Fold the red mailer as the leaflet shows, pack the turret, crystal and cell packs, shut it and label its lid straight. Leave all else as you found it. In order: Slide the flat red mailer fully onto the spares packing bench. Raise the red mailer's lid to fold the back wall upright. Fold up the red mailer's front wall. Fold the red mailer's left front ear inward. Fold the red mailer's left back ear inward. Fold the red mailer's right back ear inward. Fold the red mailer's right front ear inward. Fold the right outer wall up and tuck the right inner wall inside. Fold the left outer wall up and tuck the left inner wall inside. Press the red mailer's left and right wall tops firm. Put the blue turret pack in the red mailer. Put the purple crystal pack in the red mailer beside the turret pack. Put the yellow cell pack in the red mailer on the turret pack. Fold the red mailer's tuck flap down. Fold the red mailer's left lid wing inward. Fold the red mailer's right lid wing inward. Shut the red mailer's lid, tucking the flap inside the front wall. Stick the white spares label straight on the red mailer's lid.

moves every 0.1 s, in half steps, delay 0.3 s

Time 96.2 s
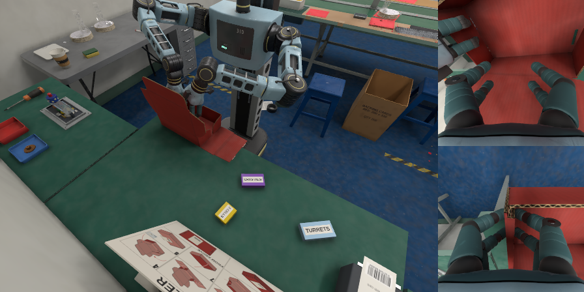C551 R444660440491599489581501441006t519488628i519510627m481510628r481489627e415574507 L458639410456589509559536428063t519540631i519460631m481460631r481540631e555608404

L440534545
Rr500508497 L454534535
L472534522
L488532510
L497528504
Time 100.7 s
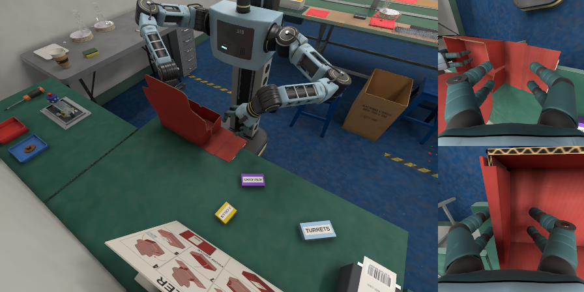C551 R441662431491600504580510441057t519463631i519536631m481537631r481463631e421578495 L516645392452581534566559453058t519537631i519463631m481463631r481537631e610607414

Ri500501501 L567578484511484520500
Rm500502501 L540550490
Ri500502501
Rm500503501
Ri500503501 L500500500
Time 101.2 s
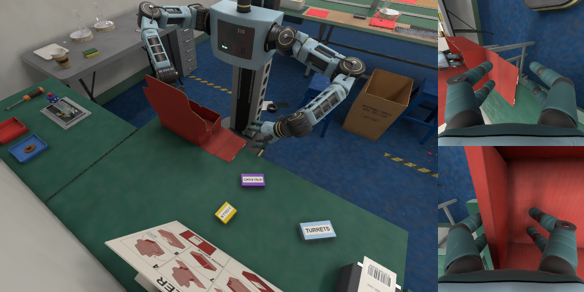C551 R441663430493600505581509442056t519463631i519535630m481535630r481463631e421580494 L534661389436567537558574466058t519537631i519463631m481463631r481537631e619603422

Ri500503502m500503501
Rm500504501 L500506498504500503500
L509534491510498516500
Ri500503502m500504502 L517562484516498527500
L517580484517496533500
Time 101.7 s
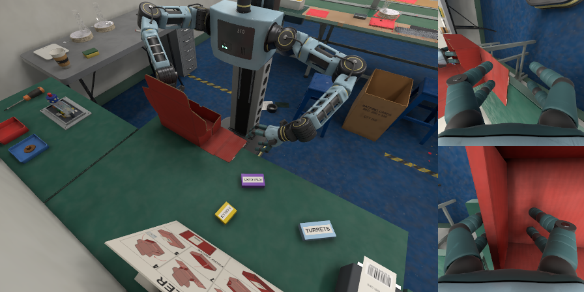C551 R441663430493600505581508442056t519463631i519536631m481536631r481463631e421580495 L535662389435566537557575467058t519537631i519463631m481463631r481537631e620603422

Ri500503501 L508582489517496531500
Ri500504501m500505501 L494572499512496524500
L480554509509498518500
Ri500505501 L469532519
L464508525
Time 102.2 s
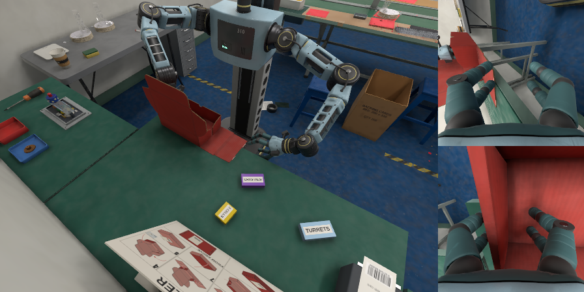C551 R441663430493600505581508442056t519463631i519536631m481535631r481463631e421580495 L537674386424549542543587476058t519537631i519463631m481463631r481537631e615614420

Rm500506500 L468474521498500498500
Ri500505501 L478442513495502491500
L484418510491506482500
Ri500505501 L480404509486514476500m500499500
L472398510481528469500m500498500
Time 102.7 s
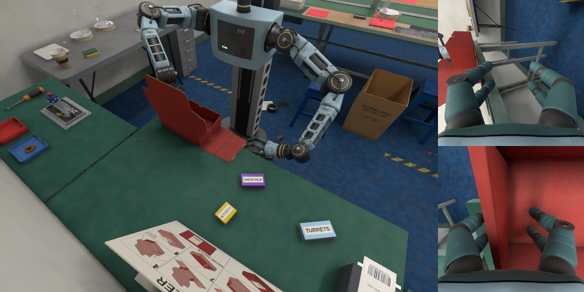C551 R440663430493600505581508442057t519463631i519536631m481536631r481463631e421580495 L531677390421544543539590479058t519537631i519463631m481464631r481537631e614615420

Rm500506501 L463398506475538466500
L447404502471544463500e443498453
Ri500505501m500506501 L434410498471544465500
Ri500506501 L421418498473530467500m500497500
L416428505474512472500
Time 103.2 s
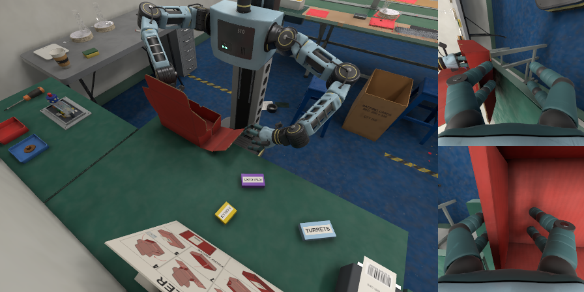C551 R440663430493600505581508442057t519463631i519537631m481537631r481463631e421580495 L527658392438563548549578461058t519537631i519463631m481464631r481537631e613609417

Rm500507500 L415440515477492476500
L417450526481480481500
L422462534486472486500
L431474538489472490500
L455486529
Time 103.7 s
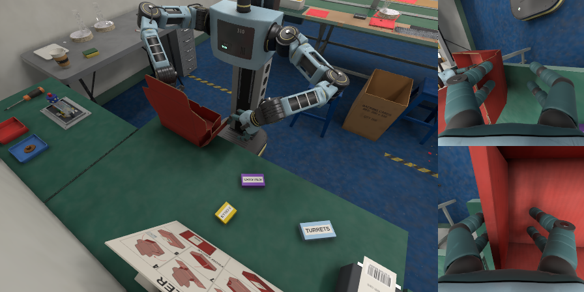C551 R440663430493600505581508442057t519463631i519537631m481537631r481463631e421580495 L512644393459581541558558443058t519537631i519463631m481463631r481537631e599608408

L475494516496490497500m500498499
Rm500506501 L491498507
hold
Lm500498500
hold
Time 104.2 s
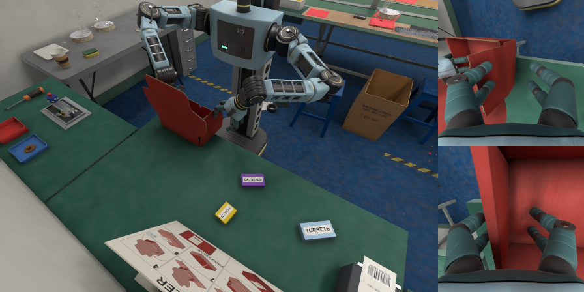C551 R440663430493600505581508442058t519463631i519537631m481537631r481463631e421580495 L502640398459586530569551448058t519537631i519463631m481463631r481537631e594608406

L489498506498500498500
L476496514497500493500m500498501
Ri500505500 L464500523500502498500
L460510526507502509500
L459520528515500521500
L461528528518500525500t500501500i500499500
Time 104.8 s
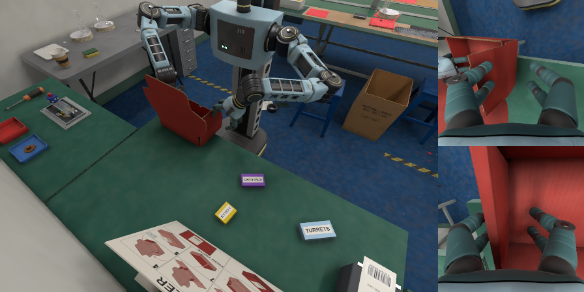C551 R440663430493600505581508442057t519463631i519537631m481537631r481463631e421580495 L499639400461587529570549448058t519537631i519463631m481463631r481537631e592608405

Ri500505501 L463534527517500521500m500496500
L466538525512500516500t500499500i500499500m500497500r500499500
L473536520500500500500t500499500i500501500
L479526515487500482500m500499500
Ri500506501 L487520508478500470500t500496500i500506500m500506500r500494500
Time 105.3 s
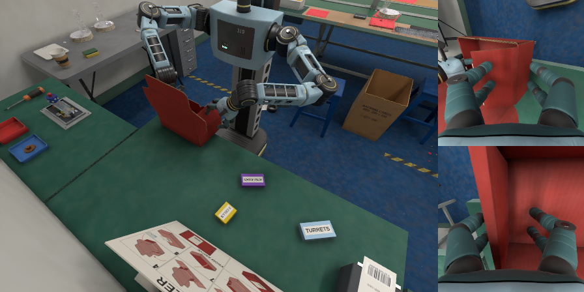C551 R440663430493600505581508442057t519463631i519537631m481537631r481463631e421580495 L491644406450578538562563453059t519538631i519463631m481463631r481537631e591613406

L493518503477500468500t500485498i500523496m500523496r500477496
Rm500507501 L498518502477500468500t500477495i500535490m500536490r500465490
L498516502477500468500t500471490i500543481m500543481r500459482
L493514505474500470500t500506501i500489502m500490502r500507501
L489512508472500473500t500511504i500478507m500478507r500510503
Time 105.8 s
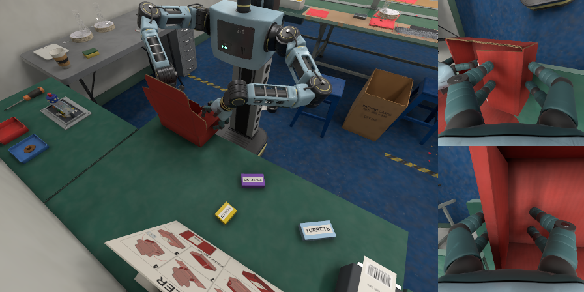C551 R440663430493600505581508442058t519463631i519537631m481537631r481463631e421580495 L489649407461587530570549448039t519528630i519473630m481473630r481528630e584612404

L489514508471500477500t500516504i500469508m500469508r500515503
L491518505473500478500t500505502i500479504m500479504r500509502
L496518501473498480500i500484501m500486501r500503501
L497518504473498480500t500498500i500489500m500499500r500499500
L497518504471498479500t500496499i500496499m500508499r500495499
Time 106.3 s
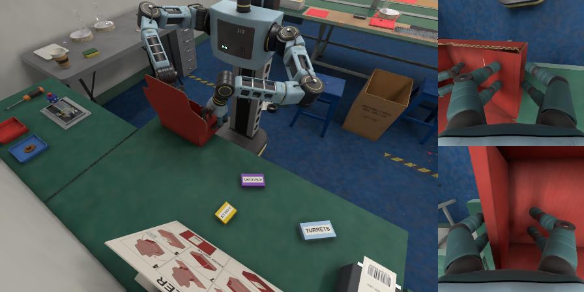C551 R440663431493600505581508442058t519463631i519538631m481538631r481463631e421580495 L489652408479597513577525441047t519532632i519469631m481469632r481530631e575610402

L497520504473498478500t500495499i500508499m500506499r500492499
L500520502475498480500t500494498i500512498m500507498r500491498
Ri500505501 L502520498478496482500t500494499i500513499m500507499r500492499
L504520499480498487500t500495499i500511499m500507499r500493498
Rm500506501 L504520499483498489500r500494499
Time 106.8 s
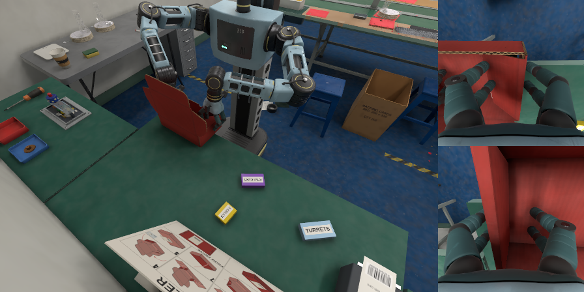C551 R440663431493600505581508442058t519463631i519538631m481538631r481463631e421580495 L488656408493600494579502439051t519528631i519461631m481466631r481528631e567608402

Ri500504501m500505501 L504518499t500494499i500510499m500507499r500491498
L505514497496500499500t500493499i500510499m500507499r500490498
L505510495503500505500t500492499i500510499m500508499r500489498
L505508493505502507500t500492498i500510498m500508498r500488497
L505508495507502509500t500491498i500512497m500510497r500487496
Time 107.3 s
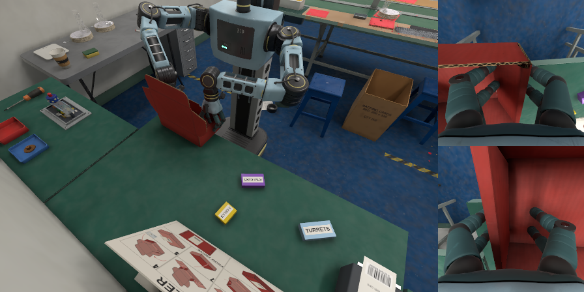C551 R440663430493600505581508442058t519463631i519537631m481537631r481463631e421580495 L490659408501598482580488441034t519521630i519471630m481474630r481521630e564609402

L505506495509502509500t500491498i500512497m500511497r500486496
Rm500506500 L505506495509502509500t500492498i500513497m500511497r500487496
L507506493509502509500t500492498i500514496m500513497r500486496
L505506495507502509500i500515496m500514496
Lt500493498i500517495m500516495r500486495
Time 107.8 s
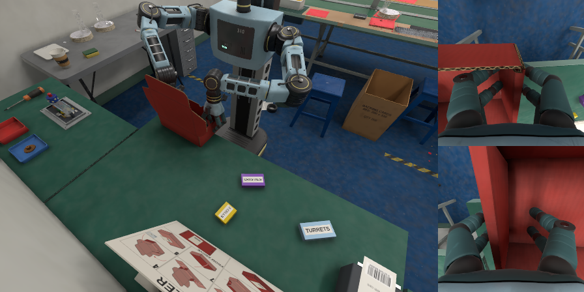C551 R440663430493600505581508442057t519463631i519537631m481537631r481463631e421580495 L491660406496599485580494441022t519514629i519476630m481479629r481514629e568609402

L503506496t500493497i500519493m500518493r500486494
Lt500492497i500521493m500519493r500485494
Lt500492497i500522492m500520492r500484493
Lt500491497i500521492m500520492r500484493
Rm500505501 Lt500491496i500519492r500484492
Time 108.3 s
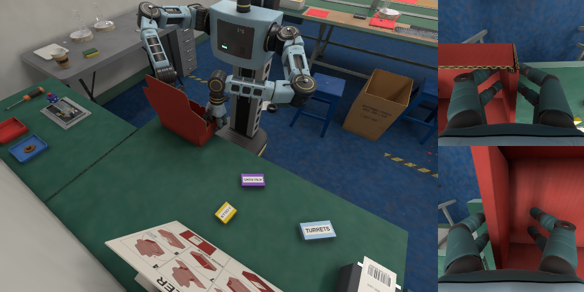C551 R440663431493600505581508441058t519463631i519538631m481538631r481463631e421580495 L491660406492599488580500440017t519511628i519478630m481480629r481512628e571610402

Ri500504501m500505501 Lm500515493r500484492
Rm500505501 Lt500493496m500513494r500484492
Lt500492497i500513494m500515494
R497510504502500502500t500497500i500508501m500509501r500497500 Lt500492496i500514493m500516492r500483491
R497482506498502498500i500509501 Lt500491496i500516492m500517492r500482490
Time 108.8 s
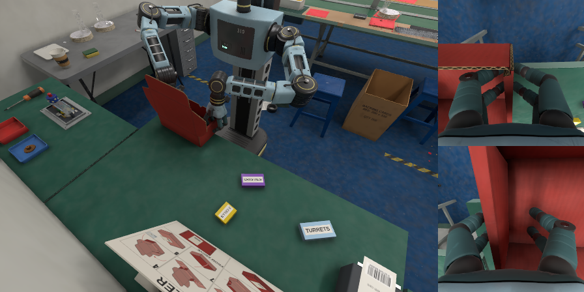C551 R440663430493600505581508442057t519463631i519537631m481537631r481463631e421580495 L492660405492599488580500440004t519508627i519487627m481488627r481508627e572610402

R497448508493502493500m500510500r500497500 Li500515493m500516492r500483491
R497414506490504488500i500505500m500505500 Lt500494497i500511495m500512494r500487494
R501396504488502484500i500498499m500498499 Lt500496498i500509496m500510495r500489495
R509396493487502482500i500496499m500495499 Lt500497499i500507497m500508496r500490496
R519408479485500481500i500496499 Lt500497499i500506497m500507497r500491496
R539436457481500477500m500497500 Lt500498500i500505498m500506498r500492497
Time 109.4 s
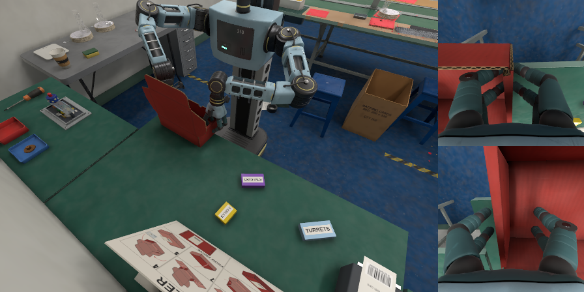C551 R440655431498600501580502440068t519460631i519545632m481545632r481461631e418576501 L492660405492599489580500440004t519508627i519487627m481488627r481508627e572610402

R558466438476500474500 Li500504498r500493497
R572490424472500471500 Lm500506498r500493498
R582502418470498469500e516526462 Lr500494498
R586510414470498469500e519532458 Lm500505498
R586514416472500473500 Li500504499
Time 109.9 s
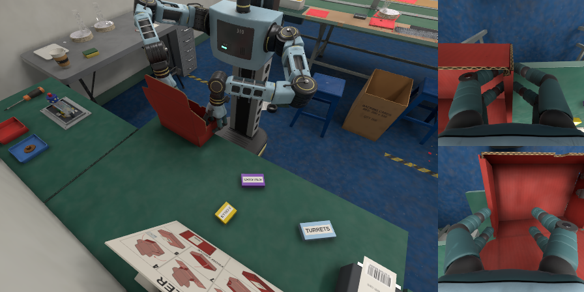C551 R447640423513598488579483441064t519460631i519540631m481540631r481460631e418575501 L492660405492599488580500440006t519508627i519486628m481487628r481508627e572610402

R585520424479500481500 Lt500499499
R579526433486500488500
R571532446
R559534457
R539534474
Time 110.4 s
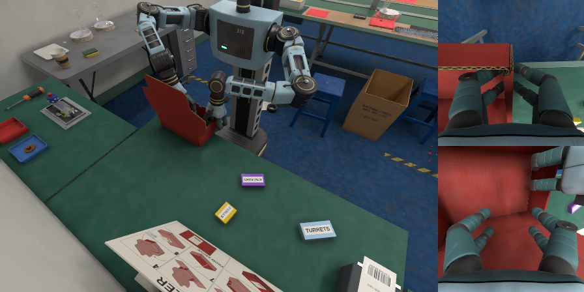C551 R465643404530591472574459447063t519460631i519540631m481540631r481460631e423581492 L492660405492599488580500440006t519508627i519486628m481487628r481508627e572610402

R522534487
R509532495 Lr500495498
R502528500 Lt500499500
R500526502 L500506502
R500524502
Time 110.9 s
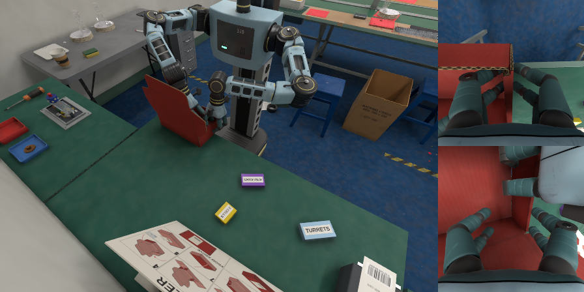C551 R473649398532590470573457448063t519460631i519540631m481540631r481460631e429585485 L492660405492599488580500440006t519509627i519486628m481487628r481508627e572610402

R500530502i500498501 L500508502
R500532502 L500510502
R500530502i500495501m500497500 Li500503498
Ri500492502m500495501 Lr500494498
Ri500489502m500492501 Lm500504499
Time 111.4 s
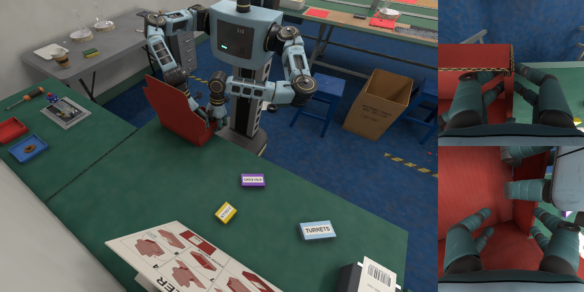C551 R473652398533589468573455448068t519460631i519545630m481543631r481460631e428587485 L492661405492599488580500440006t519509627i519487628m481487628r481509627e572610402

Ri500486502m500490501 Lt500498499m500503499
Ri500484502m500488501
Ri500482502m500487501 Li500502500r500493497
Ri500480502m500486501
Ri500479502m500485501
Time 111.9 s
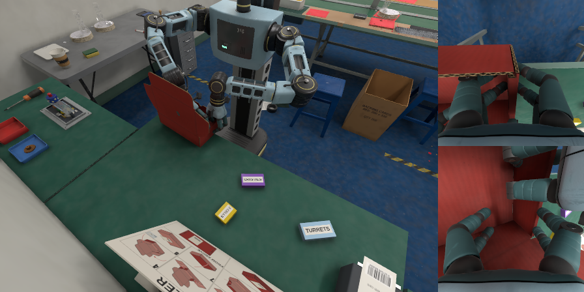C551 R473653398534588467572453449072t519460631i519549630m481547630r481460631e427588486 L492661405492599488580500440006t519509627i519487627m481488627r481509628e572610402

Ri500479501m500485500
Ri500479501m500485500
Ri500479500m500486500 Li500503499
R502522500i500479500
R500498502i500479500m500487500 Lr500494498
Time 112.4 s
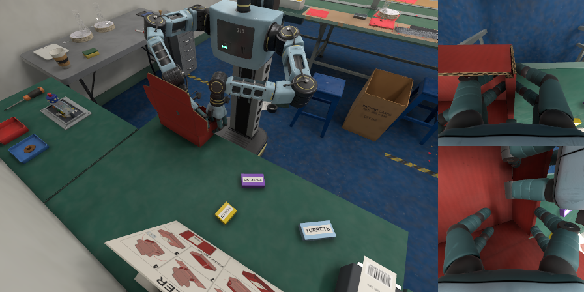C551 R473652398535588467572452449067t519460631i519544631m481542631r481460631e427588486 L492661406492599488580500440006t519509627i519487628m481487627r481509627e572610402

R495472505i500479500m500487500
R481452515i500480500
R461436530m500493499 L500502502
R440432549i500501500m500506500 L499496504m500505499
R423438563504500503500t500505500i500507500m500504500r500505500 L500492500
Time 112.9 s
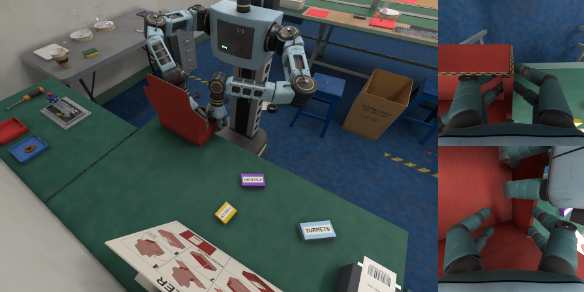C551 R473650398534589469572455448057t519460631i519533632m481532631r481460631e427585486 L492661405492599489580500440006t519509627i519486628m481487627r481508627e572610402

R414450570509500507500i500510500m500504500 L504492488
R409460575514500512500t500501500r500501500 L510492473
R409470577519500519500t500502500i500505500m500501500r500503500 L517494456500498500500t500496499i500507498m500508497r500491497
R409478577525500522500 L522496439t500494499m500510496r500490497
R407484579527500524500 L526498423
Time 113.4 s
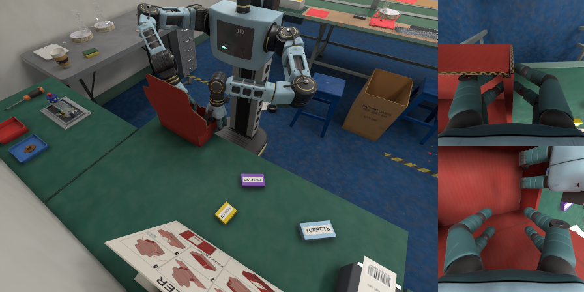C551 R458638410529591472574460446051t519464631i519532631m481533631r481464631e418578498 L492660404492599489580500440007t519509627i519486628m481486628r481508627e573610402

R411488575527500522500 L530500414500498500500
R437492555520500517500 L533500408500496500500t500494498
L533500406
R488498514 L535500406498496500500
L535500406498496500500i500507497
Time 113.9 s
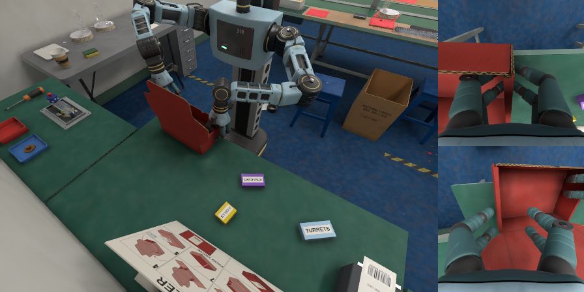C551 R441635424517598486578478442052t519465631i519534631m481534631r481466631e415574507 L496660390492599489580500441005t519508628i519486628m481486628r481507628e577608402

L532498414
L526498421
L522500437e494490497
L518500452498498500500
L511500471
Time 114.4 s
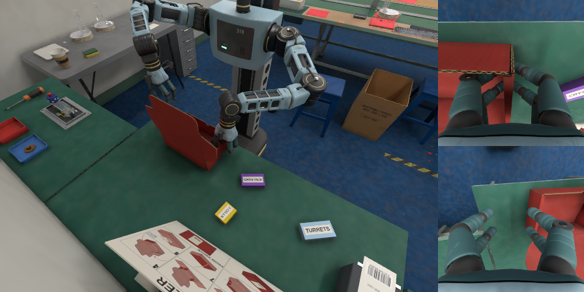C551 R438634427514598489579483441052t519465631i519534631m481534631r481466631e415573508 L502660371492599489582500442005t519508628i519486628m481486629r481507628e579607402

hold
hold
hold
hold
hold
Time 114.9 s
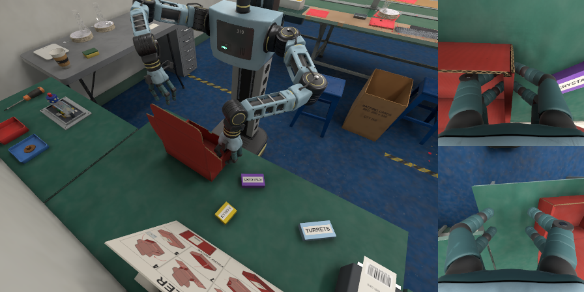C551 R438634427514598489579483441052t519465631i519534631m481534631r481466631e415573508 L505660363492599489582500443005t519508628i519486628m481486629r481507628e579606402

R508506477502500502500 Lt500496498i500505498m500508497r500494497
R514514452503498505500 Lt500499499i500501499m500502499r500498499
R519518432505498507500 Lt500501500i500499500m500499500r500501500
R520520424505498509500 Lt500503500i500497500m500497500r500503500
R520520424505498509500 Lt500507500i500495500m500495500r500507500
R520520424505496509500 L502498502t500524502i500479502m500479502r500525502
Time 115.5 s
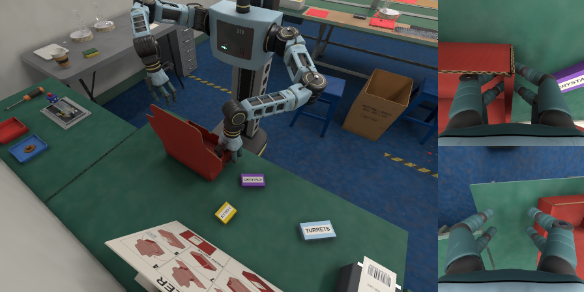C551 R439636422512599491579485441052t519465631i519534631m481534631r481466631e418574501 L505660363493599488582500443007t519508628i519485628m481485629r481507628e579606402

R520520424505496509500 Li500481502m500478501
R520518422505496509500 Li500487502m500487502r500518502
R520518420502498510500 Lr500509501
R520516426503498509500 Lt500502501
R516512450501498506500 Lm500501500
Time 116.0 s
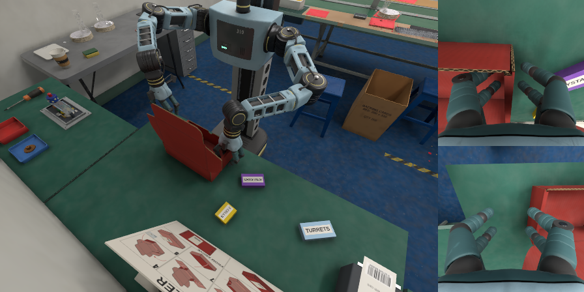C551 R443640405507600497581493442052t519465631i519534631m481534631r481466631e433580483 L505660363493599489582500443048t519531630i519467630m481465630r481530630e579606402

Lt500501500
Lr500501500
L497492504
L498464502502500500500
L499434496505500497500
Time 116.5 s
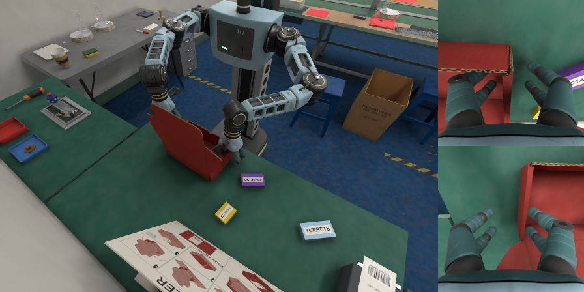C551 R446643394503600499582497443052t519465631i519534631m481534631r481466631e450587472 L505661363492599489582500443051t519534631i519466631m481466631r481533631e579606402

R501498504 L499412484513498492500
L499408469520500489500
L508426451520500491500
L517452440517500497500
L517474454510500500500
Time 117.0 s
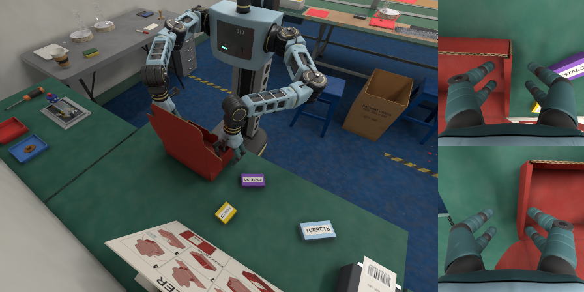C551 R446643394503600498582497443052t519465631i519534631m481534631r481466631e450587472 L505651361495600493582500443052t519534631i519466631m481466631r481534631e574601401

L512488474
hold
hold
hold
hold
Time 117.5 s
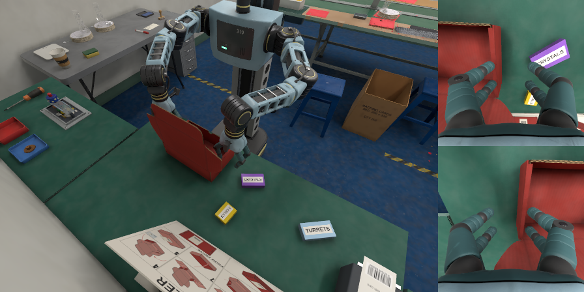C551 R446643394503600498582497443052t519465631i519534631m481534631r481466631e450587472 L507643352497600503582504443052t519534631i519466631m481466631r481534631e567598401

hold
hold
L499498504
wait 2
R498508512500502500500 L495508507500502500500
R499516520500504500500 L491518509500506500500
R499520522 L491526509
R499522522500504500500 L493526507
R500520516 L497526506
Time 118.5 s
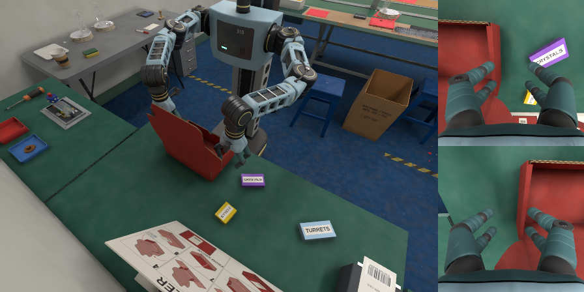C551 R446643394503600498582497443052t519465631i519534631m481534631r481466631e448587473 L507643352497600502582504443052t519534631i519466631m481466631r481534631e566598401

R500520512 L499524504
R501518506 L501524504
R499522504 L502530502i500499501
R500528502 Lm500499501
R500532502i500499500
